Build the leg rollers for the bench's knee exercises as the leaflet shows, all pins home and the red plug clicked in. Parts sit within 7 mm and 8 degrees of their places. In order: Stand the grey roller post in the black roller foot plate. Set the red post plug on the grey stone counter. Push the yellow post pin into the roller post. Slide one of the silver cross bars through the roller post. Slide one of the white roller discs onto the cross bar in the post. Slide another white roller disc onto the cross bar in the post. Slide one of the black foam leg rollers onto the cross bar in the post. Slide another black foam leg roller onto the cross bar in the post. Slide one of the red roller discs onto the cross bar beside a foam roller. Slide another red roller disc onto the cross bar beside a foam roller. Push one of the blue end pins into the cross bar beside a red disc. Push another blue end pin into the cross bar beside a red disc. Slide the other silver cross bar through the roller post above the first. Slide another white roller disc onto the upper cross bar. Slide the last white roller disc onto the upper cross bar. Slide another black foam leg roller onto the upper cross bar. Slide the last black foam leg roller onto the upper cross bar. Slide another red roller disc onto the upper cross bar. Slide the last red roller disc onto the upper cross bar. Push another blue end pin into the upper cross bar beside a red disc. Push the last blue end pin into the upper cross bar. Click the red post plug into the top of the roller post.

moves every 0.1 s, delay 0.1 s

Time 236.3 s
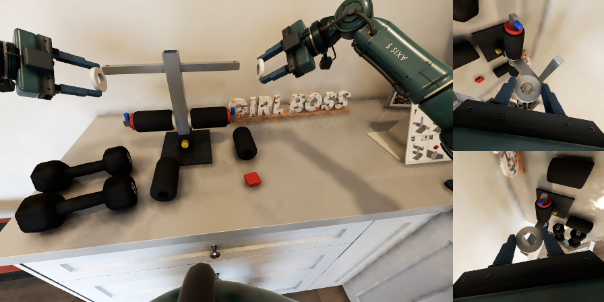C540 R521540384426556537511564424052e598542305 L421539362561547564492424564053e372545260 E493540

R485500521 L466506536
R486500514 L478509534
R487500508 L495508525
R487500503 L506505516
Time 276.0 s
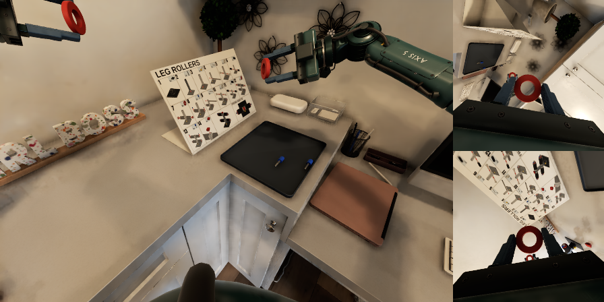C541 R525539384412536532509577437052e605536300 L426509361574529560493413549052e376540268 E493540

R497498498 B483524543
B479529552
B477531557
B477533559
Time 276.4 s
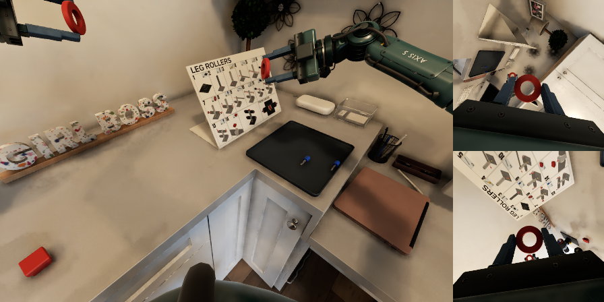C540 R525539384412536532509577437052e601536301 L425509361574529560493413549052e374540264 E493540

B477532558
B479529553
B482525546
B486520536
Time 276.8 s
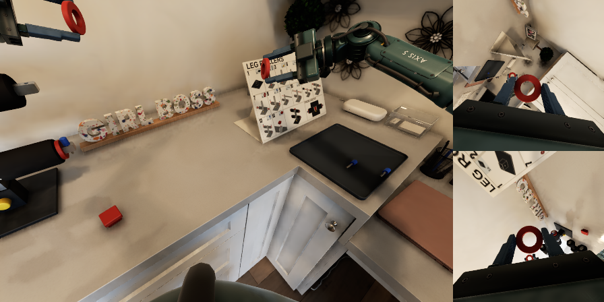C540 R525539384412536532509577437052e605536300 L425510361574528560493413549052e377540268 E493540

B491513524
B496506511
B499503507
B499508513
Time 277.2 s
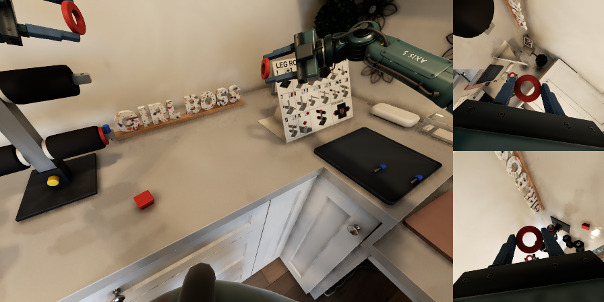C540 R525539384412536532509577437052e606536300 L425509361574528560493413549052e377540269 E493540

B497516525
B495523535
B493528543
B492532549
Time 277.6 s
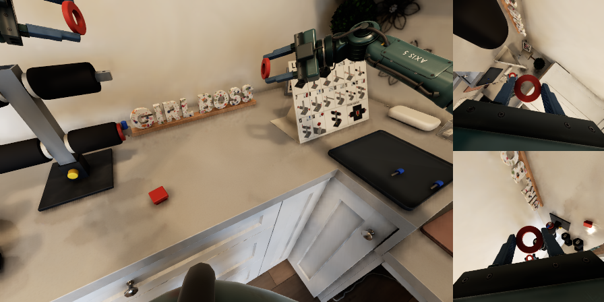C540 R525539384412536532509577437052e605536300 L426510361574529560493413549052e377540268 E493540

B492534553
B492534555
B491534554
B492532550
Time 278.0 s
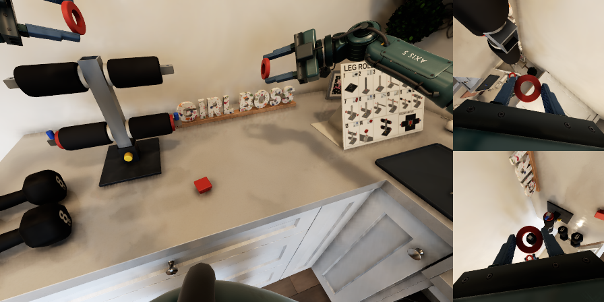C540 R525539384412536532509577437052e605536300 L425510361574529560493413549052e377540268 E493540

B493528545
B495523538
B496518528
B498511517
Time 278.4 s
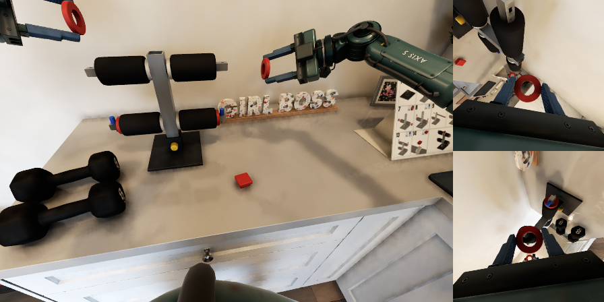C540 R525539384412536532509577437052e605536300 L425510361574528560493413549052e377540268 E493540

hold
hold
hold
hold
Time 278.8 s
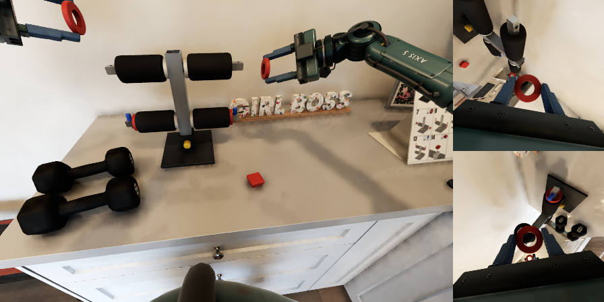C540 R525539384412536532509577437052e605536300 L426509361574529560493413549052e377540268 E493540

hold
hold
hold
R496502504 L493509508
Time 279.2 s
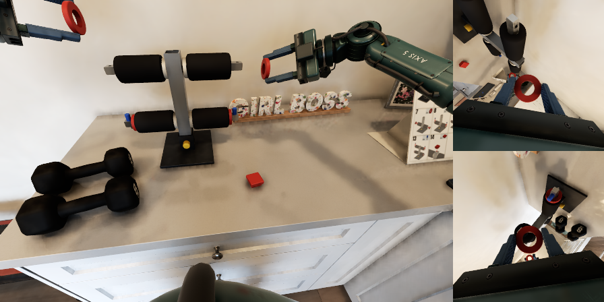C540 R525539384412536532509577437052e605536300 L426509361574529560493413549052e377540268 E493540

R491503507500501500500 L485520516
R487504510 L478531524500501500500
R486505510500501500500 L475535528
R488504508500501500500 L475538529500501500500
